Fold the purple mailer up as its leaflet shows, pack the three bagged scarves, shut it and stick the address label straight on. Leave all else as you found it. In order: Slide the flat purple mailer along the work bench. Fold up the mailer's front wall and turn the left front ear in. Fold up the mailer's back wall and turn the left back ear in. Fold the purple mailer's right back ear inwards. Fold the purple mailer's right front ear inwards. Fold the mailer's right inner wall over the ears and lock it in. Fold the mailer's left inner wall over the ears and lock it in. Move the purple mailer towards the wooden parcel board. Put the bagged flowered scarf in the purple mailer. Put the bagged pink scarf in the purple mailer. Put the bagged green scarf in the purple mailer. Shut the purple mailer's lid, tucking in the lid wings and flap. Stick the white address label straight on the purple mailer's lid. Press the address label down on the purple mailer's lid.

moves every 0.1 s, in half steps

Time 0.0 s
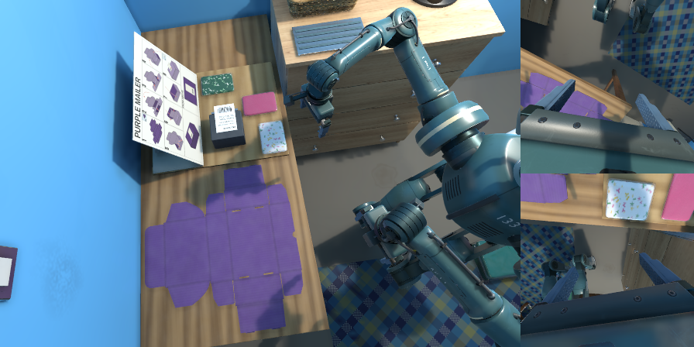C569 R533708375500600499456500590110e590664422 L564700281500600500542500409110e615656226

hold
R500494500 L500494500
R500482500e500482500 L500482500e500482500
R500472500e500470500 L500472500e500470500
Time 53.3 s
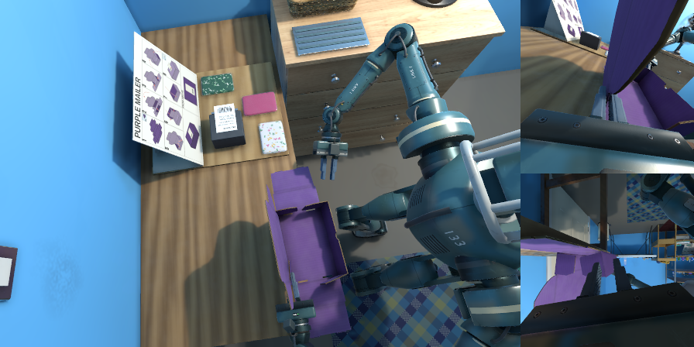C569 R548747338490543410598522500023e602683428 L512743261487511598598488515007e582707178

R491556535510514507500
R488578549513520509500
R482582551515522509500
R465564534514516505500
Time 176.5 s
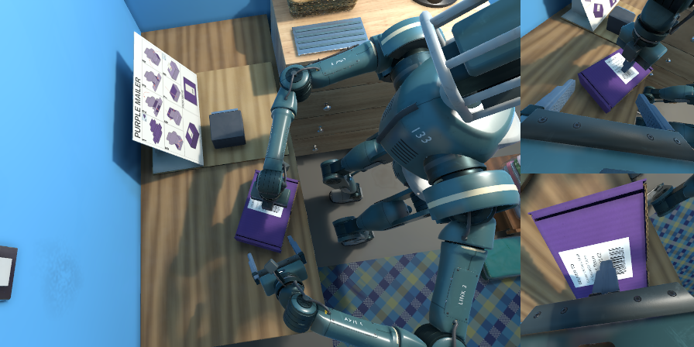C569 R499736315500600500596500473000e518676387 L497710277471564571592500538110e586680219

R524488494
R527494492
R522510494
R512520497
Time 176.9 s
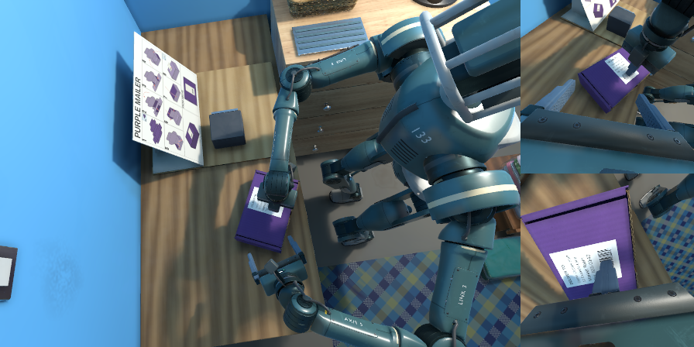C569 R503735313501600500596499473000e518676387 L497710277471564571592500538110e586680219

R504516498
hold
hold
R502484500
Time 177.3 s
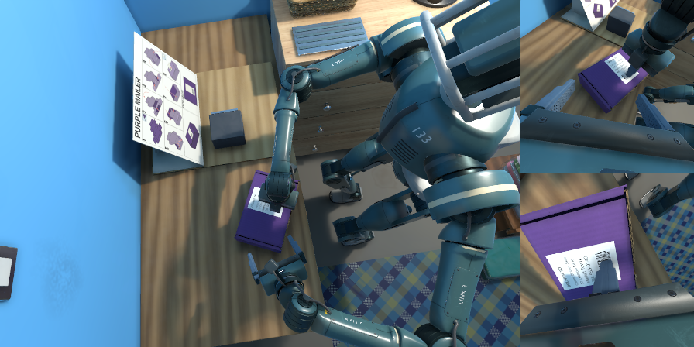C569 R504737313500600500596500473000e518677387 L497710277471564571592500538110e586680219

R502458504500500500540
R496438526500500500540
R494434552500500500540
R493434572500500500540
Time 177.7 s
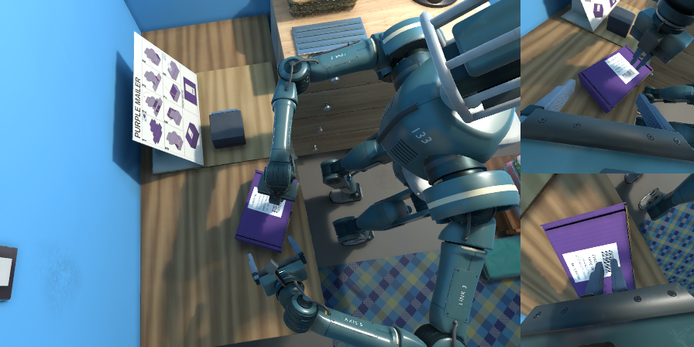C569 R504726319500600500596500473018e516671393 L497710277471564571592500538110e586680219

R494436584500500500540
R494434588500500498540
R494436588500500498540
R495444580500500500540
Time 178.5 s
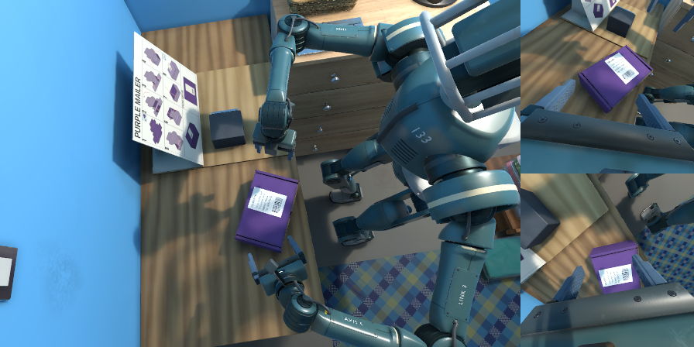C569 R502705346500600499596499473090e516662419 L497710277471564571592500538110e586680219

hold
hold
hold
hold
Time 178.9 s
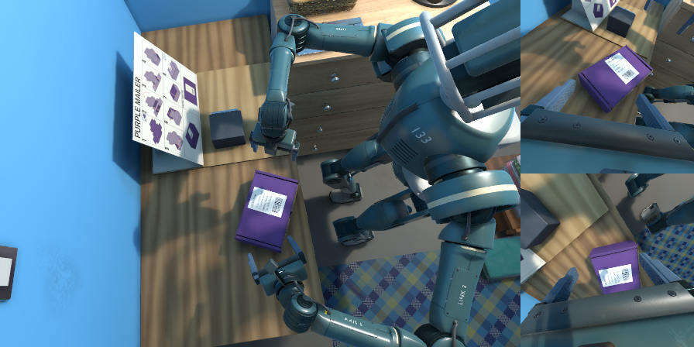C569 R502705346501600499596499473110e516662419 L497710277471564571592500538110e586680219

hold
hold
hold
hold
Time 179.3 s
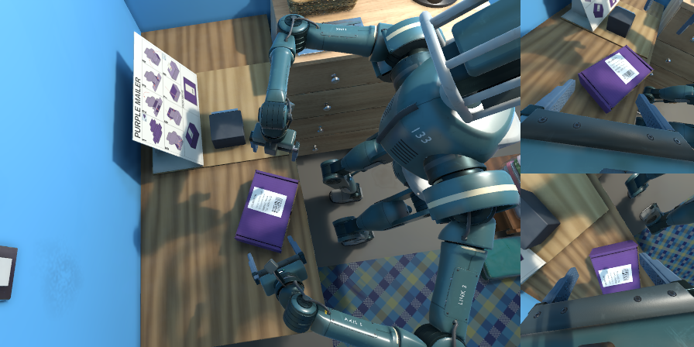C569 R502705346501600500596499473110e516662419 L497710277471564571592500538110e586680219

hold
hold
hold
hold
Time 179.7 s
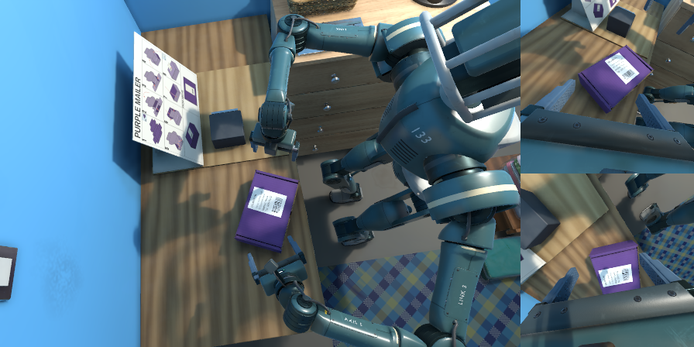C569 R502705346501600500596499473110e516662419 L497710277471564571592500538110e586680219

done
